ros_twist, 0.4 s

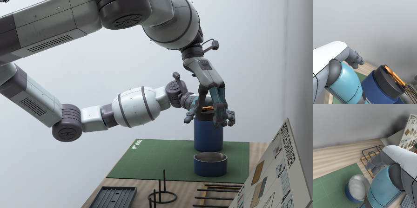R 778 -83 158, -2 6 -100, 25 -97 -6, 119, tips 22 -12 152, 30 128 154, 5 128 154. L 834 147 87, -22 -92 -32, -97 24 -3, 119, tips 22 14 152, 30 -130 153, 6 -130 155. Base. Camera 419 -1517 505, 14 97 -21, 99 -15 -2

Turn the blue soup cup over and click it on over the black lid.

right_twist: {linear: {x: -0.020, y: -0.106, z: -0.146}, angular: {x: -0.11, y: -0.03, z: -0.09}}
right_gripper: {position: 0.119}
right_thumb: {thumb_x: 0.000, thumb_y: 0.000, thumb_z: 0.000}
right_index: {index_x: 0.000, index_y: 0.000, index_z: 0.000}
right_middle: {middle_x: 0.000, middle_y: 0.000, middle_z: 0.000}
left_twist: {linear: {x: 0.000, y: 0.002, z: 0.025}, angular: {x: -0.02, y: 0.00, z: 0.00}}
left_gripper: {position: 0.119}
left_thumb: {thumb_x: 0.000, thumb_y: 0.000, thumb_z: 0.000}
left_index: {index_x: 0.000, index_y: 0.000, index_z: 0.000}
left_middle: {middle_x: 0.000, middle_y: 0.000, middle_z: 0.000}
cmd_vel: {linear: {x: 0.000, y: 0.000}, angular: {z: 0.000}}
